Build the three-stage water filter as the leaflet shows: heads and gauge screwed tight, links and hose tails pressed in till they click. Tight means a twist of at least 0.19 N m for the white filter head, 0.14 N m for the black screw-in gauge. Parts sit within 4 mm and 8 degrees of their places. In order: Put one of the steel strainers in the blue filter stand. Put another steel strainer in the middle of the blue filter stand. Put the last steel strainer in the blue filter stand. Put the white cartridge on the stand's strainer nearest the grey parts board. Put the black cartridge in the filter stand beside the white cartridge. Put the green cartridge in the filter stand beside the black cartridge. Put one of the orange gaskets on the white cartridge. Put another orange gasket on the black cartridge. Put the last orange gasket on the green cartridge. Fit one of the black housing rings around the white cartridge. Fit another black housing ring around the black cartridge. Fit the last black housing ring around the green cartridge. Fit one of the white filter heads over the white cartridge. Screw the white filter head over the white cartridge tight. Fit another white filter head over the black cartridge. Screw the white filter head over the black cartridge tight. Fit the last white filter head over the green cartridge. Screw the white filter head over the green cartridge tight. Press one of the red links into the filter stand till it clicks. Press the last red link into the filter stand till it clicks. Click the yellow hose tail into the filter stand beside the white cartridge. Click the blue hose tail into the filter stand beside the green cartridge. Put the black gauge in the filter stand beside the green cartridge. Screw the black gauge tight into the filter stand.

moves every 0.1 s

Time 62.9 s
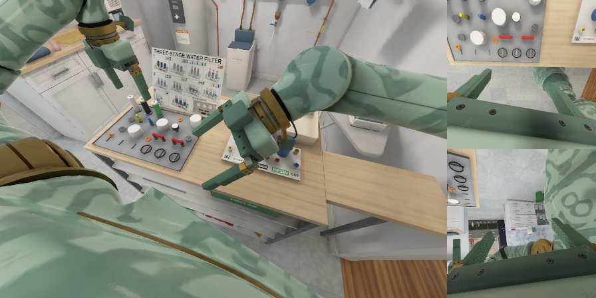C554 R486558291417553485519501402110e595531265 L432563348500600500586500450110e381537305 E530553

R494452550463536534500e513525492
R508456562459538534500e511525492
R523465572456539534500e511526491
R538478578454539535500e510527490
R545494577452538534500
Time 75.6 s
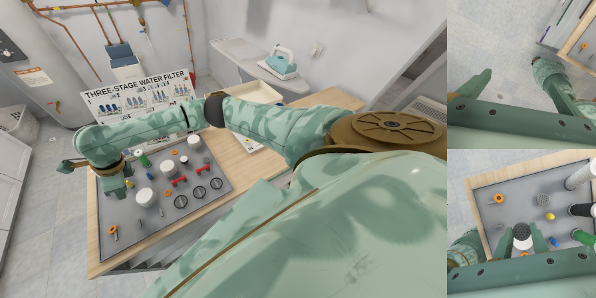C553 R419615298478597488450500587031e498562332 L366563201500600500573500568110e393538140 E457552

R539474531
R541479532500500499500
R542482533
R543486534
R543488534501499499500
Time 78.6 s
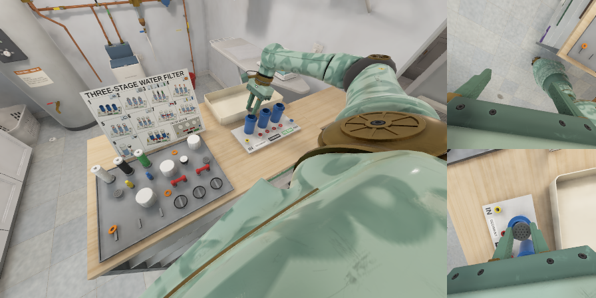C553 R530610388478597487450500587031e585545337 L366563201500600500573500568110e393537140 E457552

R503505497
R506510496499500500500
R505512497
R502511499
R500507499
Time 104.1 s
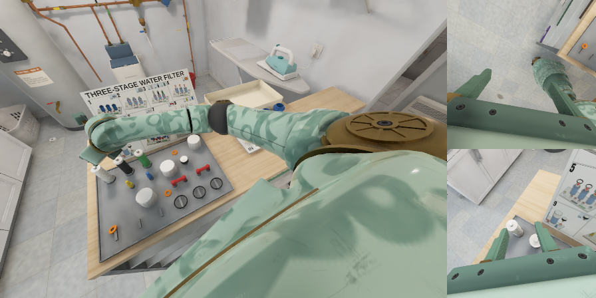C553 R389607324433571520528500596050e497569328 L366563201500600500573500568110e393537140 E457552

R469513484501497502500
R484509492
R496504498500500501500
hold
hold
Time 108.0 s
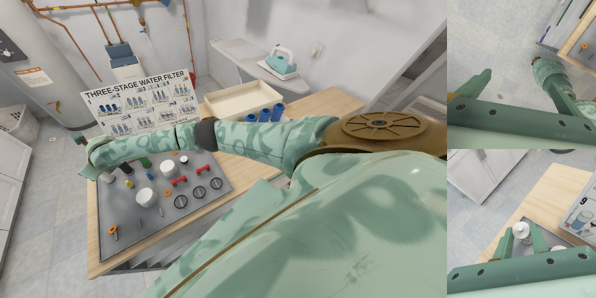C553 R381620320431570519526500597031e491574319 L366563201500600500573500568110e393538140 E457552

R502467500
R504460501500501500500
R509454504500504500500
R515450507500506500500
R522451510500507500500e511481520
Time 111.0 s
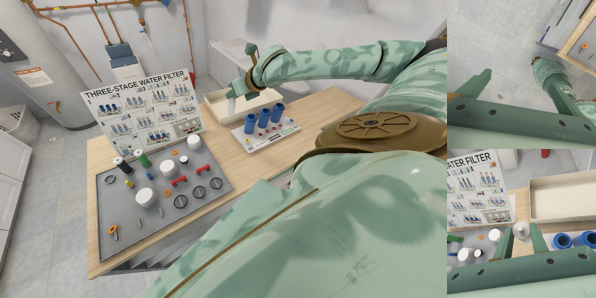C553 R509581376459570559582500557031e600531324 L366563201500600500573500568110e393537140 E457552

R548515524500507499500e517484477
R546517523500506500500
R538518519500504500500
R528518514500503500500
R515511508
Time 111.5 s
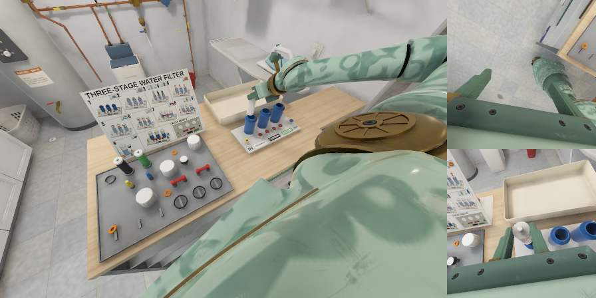C553 R531590387464570562587500550031e606525315 L366563201500600500573500568110e393538140 E457552

hold
hold
hold
hold
hold
R499500499
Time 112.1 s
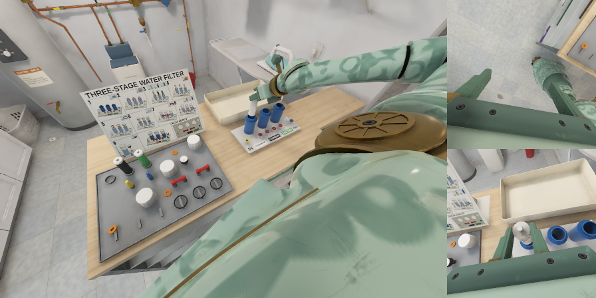C553 R532591388465570562587500549031e606525315 L366563201500600500573500568110e393538140 E457552

hold
hold
hold
R501506502
R502513503
R502517502
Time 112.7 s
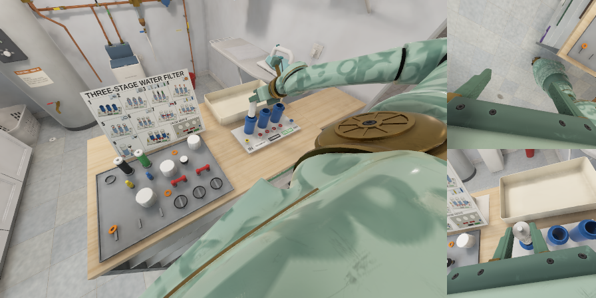C553 R532594388465570562587500549031e606526316 L366563201500600500573500568110e393538140 E457552

R501518500
R500524499
R500530499
R501530500
R501526500
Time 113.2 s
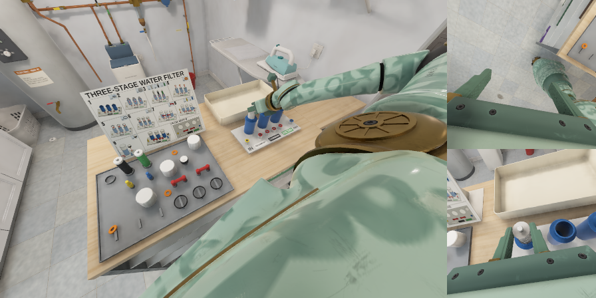C553 R532607388465570563587500549031e603531320 L366563201500600500573500568110e393538140 E457552

R500519499
R500513499
R500507499
hold
hold
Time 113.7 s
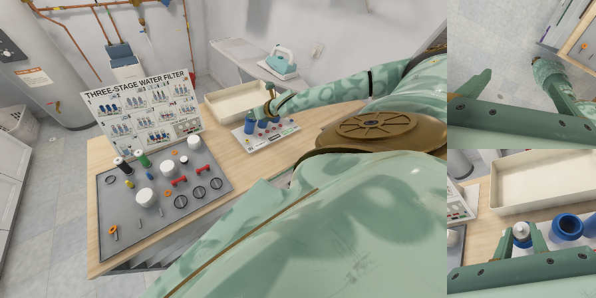C553 R532614388465570562587500549031e602534322 L366563201500600500573500568110e393538140 E457552

hold
hold
hold
R501499500
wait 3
R500500500500500500515
hold
hold
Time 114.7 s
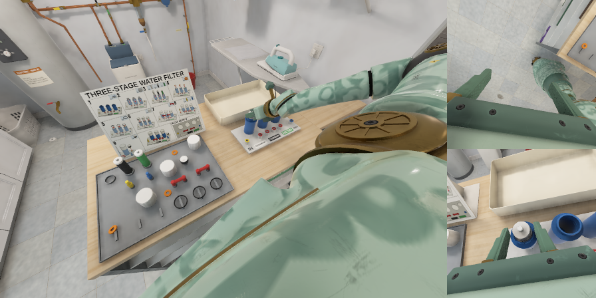C553 R532614388465570562587500549046e602534322 L366563201500600500573500568110e393538140 E457552

hold
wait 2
R501490500
R499480499
R490474496500499500500
R478474492499498499500
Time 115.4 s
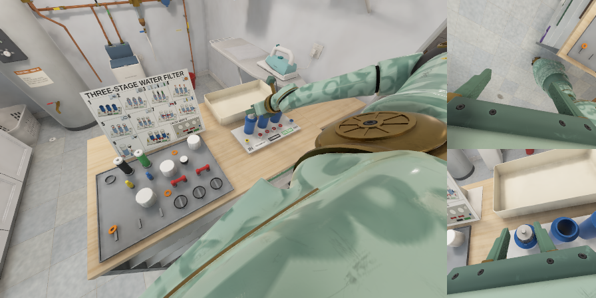C553 R531607387464570562587500550046e603532321 L366563201500600500573500568110e393538140 E457552

R465478489498498498500
R456484485497498498500
R451490482497498499500
R450493481497497499500
R450494481497497498500
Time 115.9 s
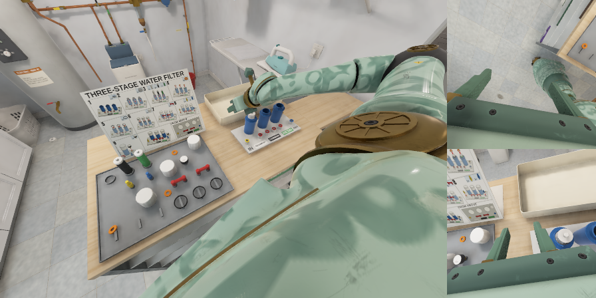C553 R508599380464574557584500554046e595538330 L366563201500600500573500568110e393537140 E457552

R450496481497497498504
R450498480497497498500e460521526
R450498480497497498500
R451498479497497498500
R451501478496497498500
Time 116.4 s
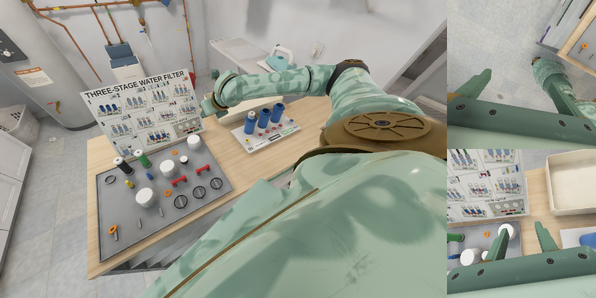C553 R482598369464578551581500558050e574550343 L366563201500600500573500568110e393537140 E457552

R451501478497497498500
R451502478497497498500
R451502478497497498500
R451502478497497498500
R452503477497497498500
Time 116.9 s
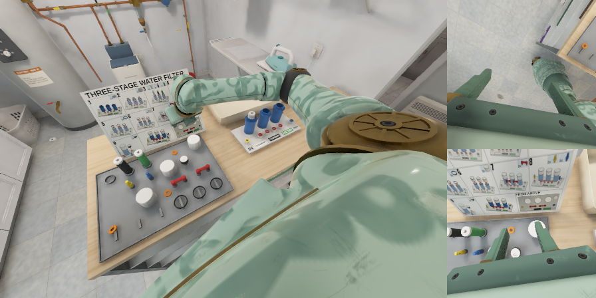C553 R455599358465583544578499563050e545557348 L366563201500600500573500568110e393537140 E457552

R452503476497497498500
R452504476497497498500e448502493
R452505476497497498500e449500490
R453506476497497498500
R453506476497497498500
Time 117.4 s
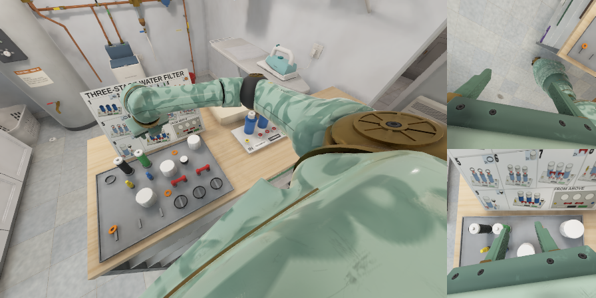C553 R429602346467586538575499566050e517558344 L366563201500600500573500568110e393537140 E457552

R453507475497497498500
R454508475497497499500
R455510475497497499500
R456512476498497498500
R463514479499498499500
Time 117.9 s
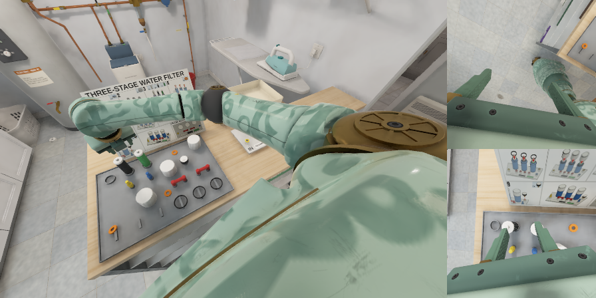C553 R405607333470590532571499570050e493559329 L366563201500600500573500568110e393537140 E457552

R473514484499499500500
R487509493
R497503499
R501501501
hold
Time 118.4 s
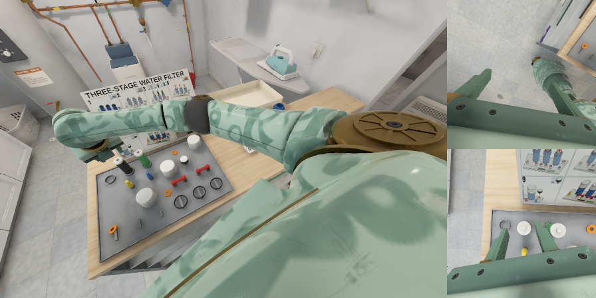C553 R398611329469590531571500571050e486560322 L366563201500600500573500568110e393537140 E457552

hold
hold
R500510502
R499520503
R499524502
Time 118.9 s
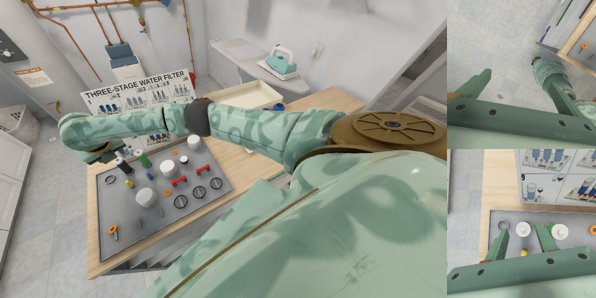C553 R397615330469590531571500571050e486562321 L366563201500600500573500568110e393538140 E457552

R500521500
R501515499
R501508500
hold
hold
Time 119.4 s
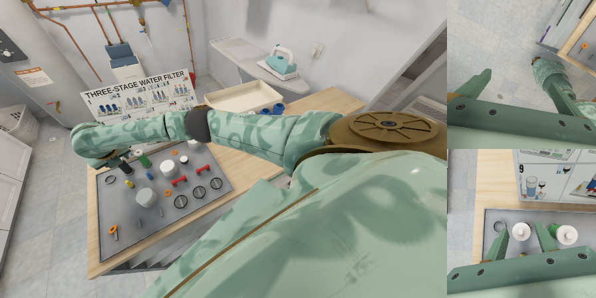C553 R397622330469590531571500571050e486565319 L366563201500600500573500568110e393538140 E457552

R500500500
R500500500500500500477
hold
hold
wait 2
R501499500500499500494
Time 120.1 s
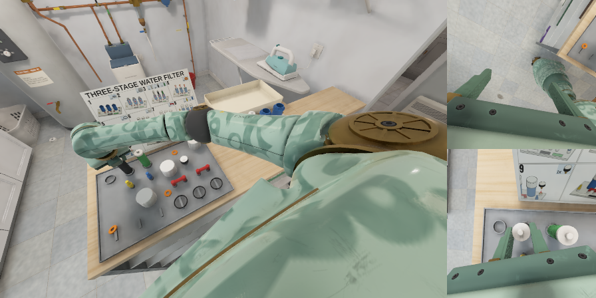C553 R397622330469590531571500571031e486565319 L366563201500600500573500568110e393538140 E457552

hold
hold
hold
R500489500
R500477500
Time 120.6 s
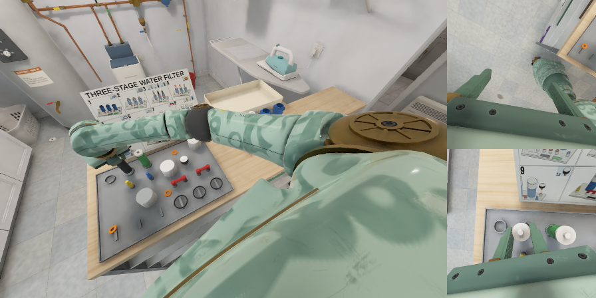C553 R397619330469590531570500571030e486565320 L366563201500600500573500568110e393538140 E457552

R502466501500501500500e501483510
R505460502500502500500
R510454505500504500500
R516451507500506500500
R523451510500507500500
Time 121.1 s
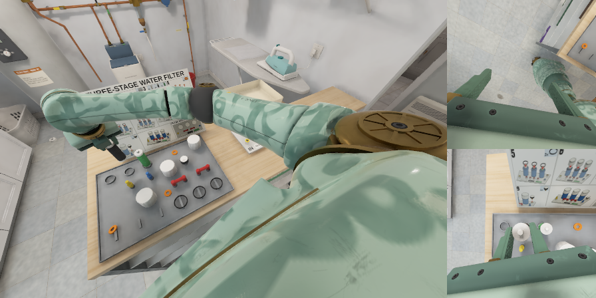C553 R402597332470590533575500567030e489555327 L366563201500600500573500568110e393537140 E457552

R528454513500507499500
R534459516500507499500
R538463518500507499500
R542468520500507499500
R544472521499507499500
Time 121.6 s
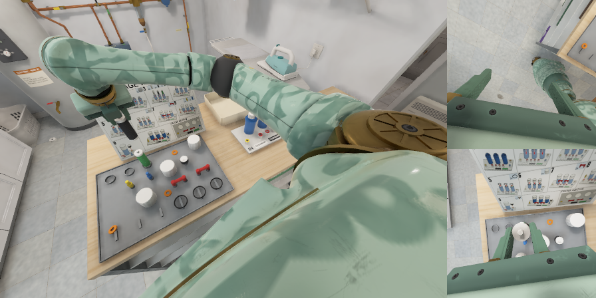C553 R421577341475590536582500557030e501545339 L366563201500600500573500568110e393538140 E457552

R546476522499507499500
R548479522500507499500
R549483523500507499500
R550486523500507499500
R551489523500507499500
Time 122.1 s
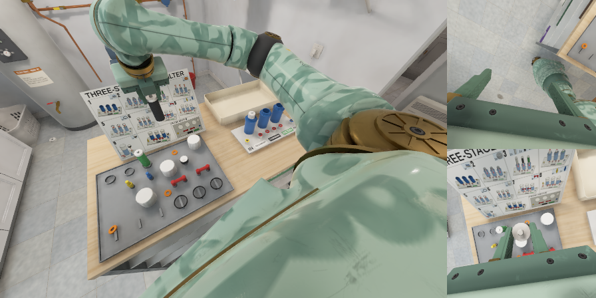C553 R446568352479590539588500547030e523537348 L366563201500600500573500568110e393538140 E457552

R551491523500507499500
R551493524500507499500
R551494524500507499500
R552496524500507500500
R552498524500507500500
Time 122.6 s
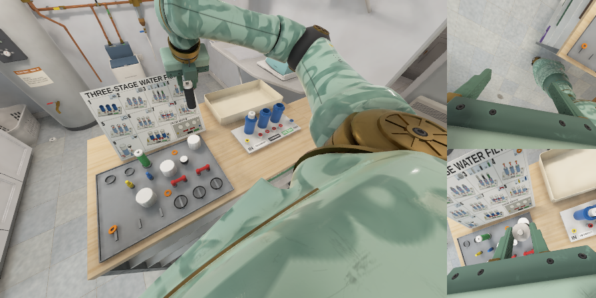C553 R473565364484590541593501536030e549535350 L366563201500600500573500568110e393538140 E457552

R552500523500508499500
R551501523499508499500
R551503523500507499500
R551505524500507500500
R551506523500507500500
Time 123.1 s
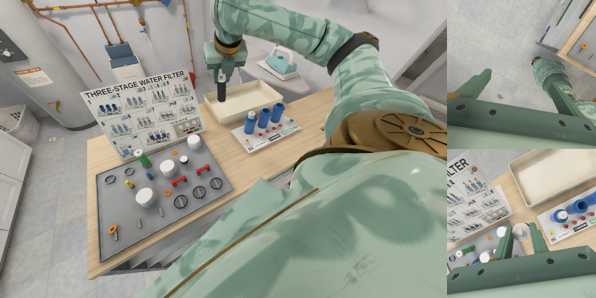C553 R500567376489590542597501523030e573536344 L366563201500600500573500568110e393538140 E457552

R550507523500507500500
R549508522500507499500
R549510523501506499500
R549512522501506500500
R549514522500507500500
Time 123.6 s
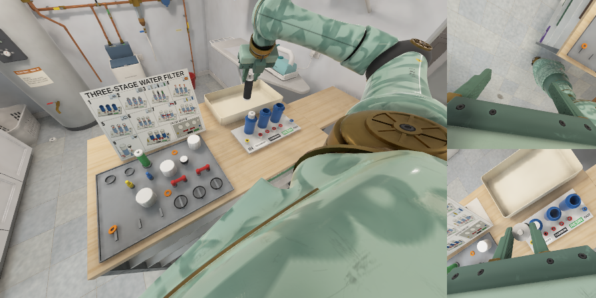C553 R526573388494590543599500512030e591536333 L366563201500600500573500568110e393538140 E457552

R548517521500507500500
R546521521500507500500
R543526520500507500500
R539529518500506500500
R529531512501504500500
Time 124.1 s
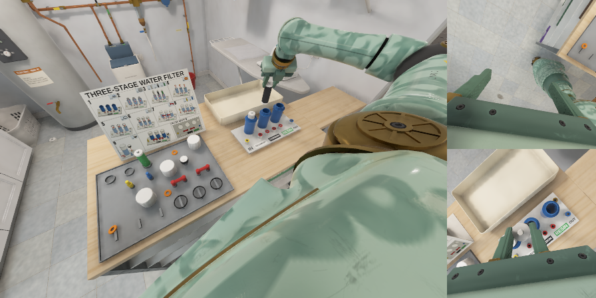C553 R549586398500590543600500500030e600535324 L366563201500600500573500568110e393538140 E457552

R517528507
R507517503
R501506500
hold
hold
hold
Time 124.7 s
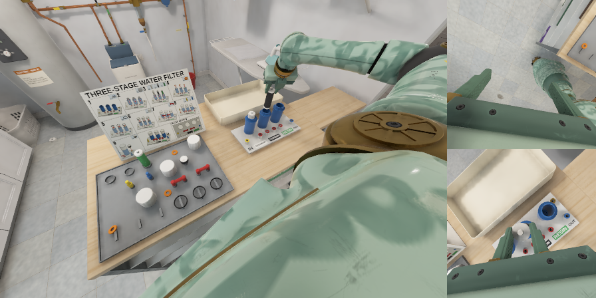C553 R552592399500590544600500499030e601534323 L366563201500600500573500568110e393537140 E457552

hold
hold
hold
R499500500
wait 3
R502506497499500500500
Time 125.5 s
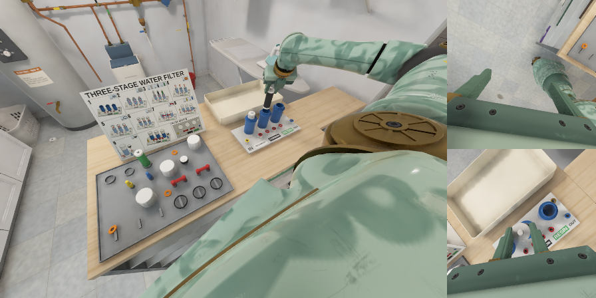C553 R551593400500590544600501499030e601535324 L366563201500600500573500568110e393537140 E457552

R502512496
R502516497499500500500
R500518499
R500525499
R500530499
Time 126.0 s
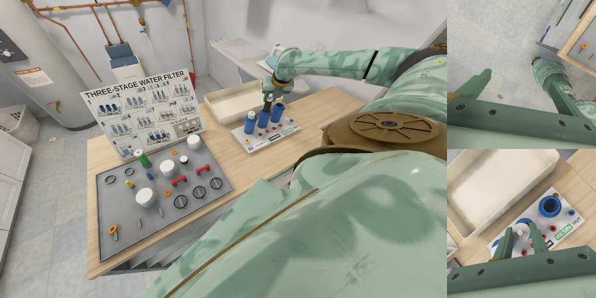C553 R552604398500591542600500499030e600535324 L366563201500600500573500568110e393537140 E457552

R500530500500500501500
R500525500
R500519499
R500513499
R500507499
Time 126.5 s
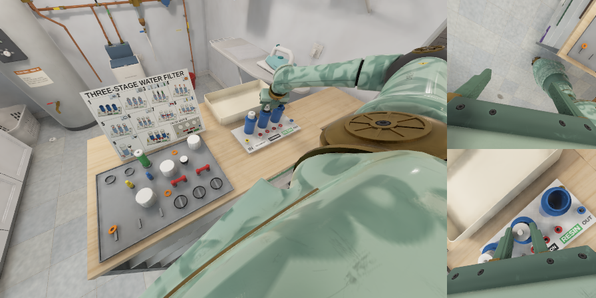C553 R552615398500591542600501499030e598537327 L366563201500600500573500568110e393537140 E457552

hold
hold
R500499500500500500515
hold
hold
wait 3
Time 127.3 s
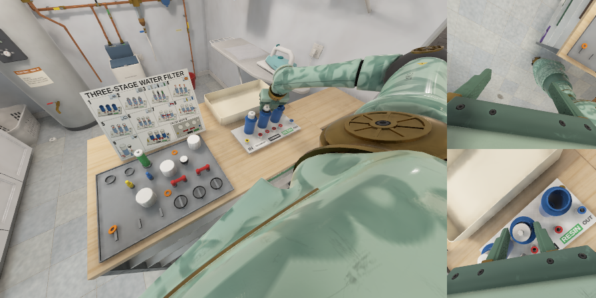C553 R552615398500591542600501499045e598537327 L366563201500600500573500568110e393537140 E457552

R500490500
R499480499
R490474495
R479474490499499500500
R465478484499498500500
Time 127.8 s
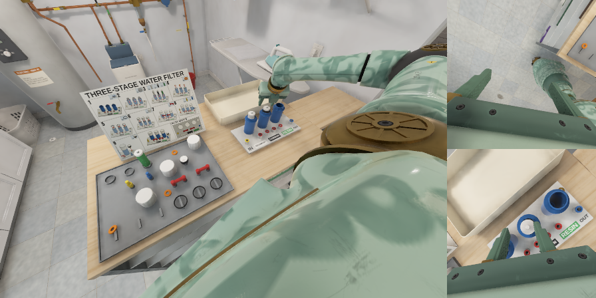C553 R547605397499591542600501500045e599536326 L366563201500600500573500568110e393537140 E457552

R456484480499498500500
R451489479498497499500
R450493478498497500500
R450495478498497500500
R450496478498497500504e472508521
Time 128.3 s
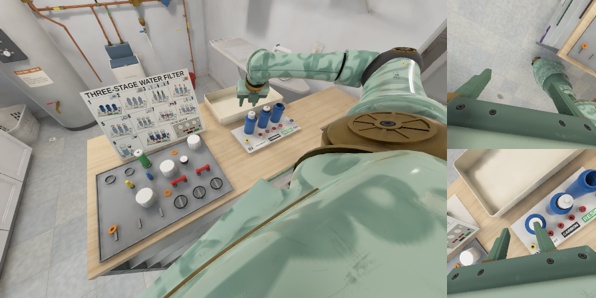C553 R522600386498592540600501505045e589541334 L366563201500600500573500568110e393537140 E457552

R450497478498497500500e466505522
R450498477498497500500e463506521
R450500477498497500500
R450500477498497500500
R450501478498497500500
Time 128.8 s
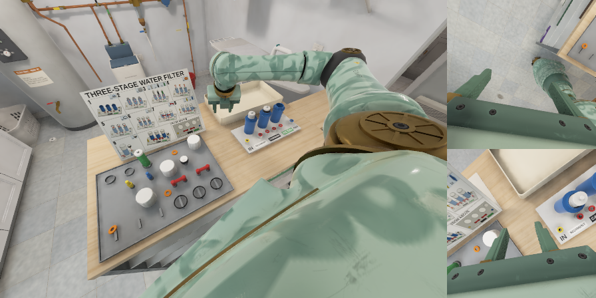C553 R496599374496593537600500510049e569544345 L366563201500600500573500568110e393537140 E457552

R450502477499497500500
R450502477499497500500
R450502477498497500500
R450503478498497500500
R450504477498497500500
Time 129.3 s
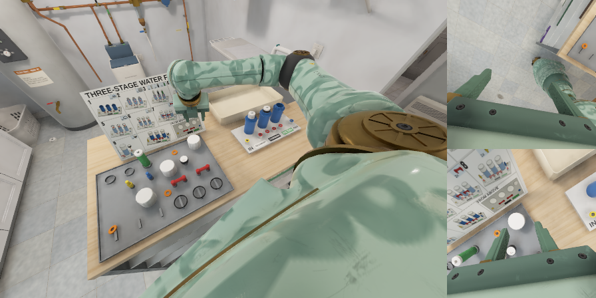C553 R469600363495594534599500515049e544547350 L366563201500600500573500568110e393537140 E457552

R451504477499497500500
R451504477499497501500
R450505477498496501500
R451506478498496500500
R451507478499497500500
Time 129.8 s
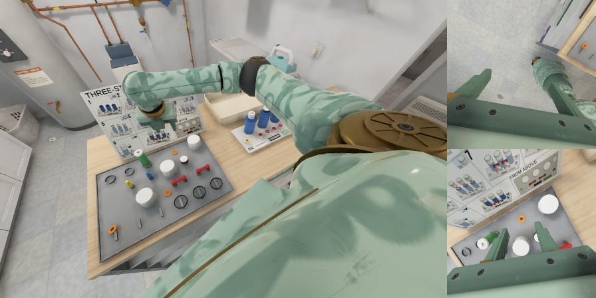C553 R442603351494595531598499521049e517549345 L366563201500600500573500568110e393537140 E457552

R450508478499497501500
R451510477498497501500
R453511479498497500500
R461514482
R472515487500498501500
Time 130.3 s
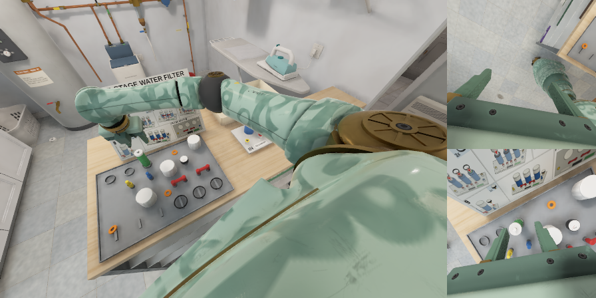C553 R418608340494596528597499525049e493552331 L366563201500600500573500568110e393537140 E457552

R485510494
hold
hold
hold
hold
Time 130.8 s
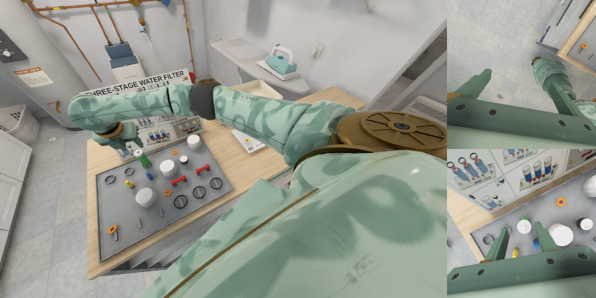C553 R414611339492596528597500526049e490554328 L366563201500600500573500568110e393537140 E457552

hold
R501500500
hold
R501500500
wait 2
R502510500
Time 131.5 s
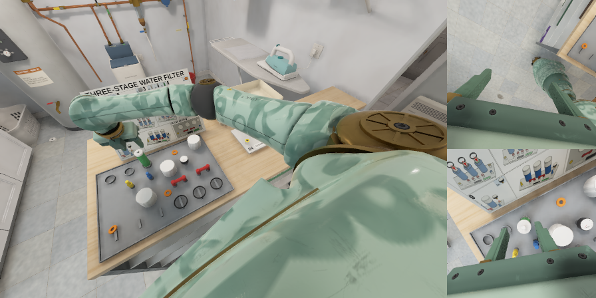C553 R414611339492596528597500526049e490554328 L366563201500600500573500568110e393537140 E457552

R503520500
R502523500
R501520500
R500514499
R500508499
